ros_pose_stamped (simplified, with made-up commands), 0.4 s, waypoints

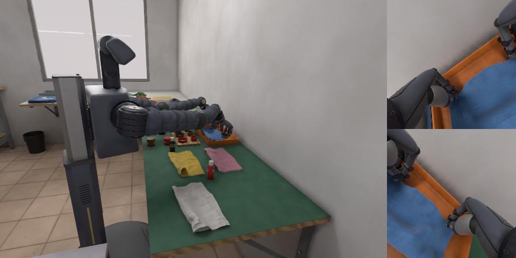R 738 46 38, -1 5 -100, 100 -9 -1, 0, tips 18 42 125, 21 49 125, 8 51 126, -13 47 121, -28 49 109. L 789 221 38, -1 -4 -100, -96 30 -1, 0, tips 15 -39 125, 22 -51 126, 4 -48 126, -13 -47 122, -28 -49 109. Base. Camera -113 -931 522, 50 80 -33, 85 -52 3
right_pose: {position: {x: 0.7384, y: 0.0463, z: 0.0383}, orientation: {x: -0.737, y: -0.676, z: -0.013, w: 0.021}}
right_gripper: {position: 0.0000}
right_thumb: {thumb_x: 0.0176, thumb_y: 0.0419, thumb_z: 0.1249}
right_index: {index_x: 0.0211, index_y: 0.0493, index_z: 0.1253}
right_middle: {middle_x: 0.0076, middle_y: 0.0511, middle_z: 0.1258}
right_ring: {ring_x: -0.0127, ring_y: 0.0466, ring_z: 0.1214}
right_little: {little_x: -0.0280, little_y: 0.0494, little_z: 0.1093}
left_pose: {position: {x: 0.7890, y: 0.2212, z: 0.0380}, orientation: {x: 0.593, y: -0.805, z: 0.015, w: 0.016}}
left_gripper: {position: 0.0000}
left_thumb: {thumb_x: 0.0149, thumb_y: -0.0386, thumb_z: 0.1253}
left_index: {index_x: 0.0217, index_y: -0.0511, index_z: 0.1259}
left_middle: {middle_x: 0.0037, middle_y: -0.0484, middle_z: 0.1260}
left_ring: {ring_x: -0.0127, ring_y: -0.0471, ring_z: 0.1215}
left_little: {little_x: -0.0279, little_y: -0.0488, little_z: 0.1091}
base: {forward: 0.0000, left: 0.0000, turn_left: 0.000}

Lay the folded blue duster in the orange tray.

right_pose: {position: {x: 0.7407, y: 0.0454, z: 0.0470}, orientation: {x: -0.737, y: -0.676, z: -0.013, w: 0.021}}
right_thumb: {thumb_x: 0.0214, thumb_y: 0.0867, thumb_z: 0.0963}
right_index: {index_x: 0.0183, index_y: 0.0239, index_z: 0.1122}
right_middle: {middle_x: 0.0048, middle_y: 0.0379, middle_z: 0.1186}
right_ring: {ring_x: -0.0127, ring_y: 0.0465, ring_z: 0.1214}
right_little: {little_x: -0.0279, little_y: 0.0496, little_z: 0.1093}
left_pose: {position: {x: 0.7918, y: 0.2200, z: 0.0477}, orientation: {x: 0.593, y: -0.805, z: 0.015, w: 0.015}}
left_thumb: {thumb_x: 0.0223, thumb_y: -0.0857, thumb_z: 0.0965}
left_index: {index_x: 0.0187, index_y: -0.0245, index_z: 0.1122}
left_middle: {middle_x: 0.0055, middle_y: -0.0344, middle_z: 0.1171}
left_ring: {ring_x: -0.0127, ring_y: -0.0473, ring_z: 0.1215}
left_little: {little_x: -0.0277, little_y: -0.0497, little_z: 0.1090}
base: {forward: -0.0002, left: 0.0000, turn_left: 0.000}
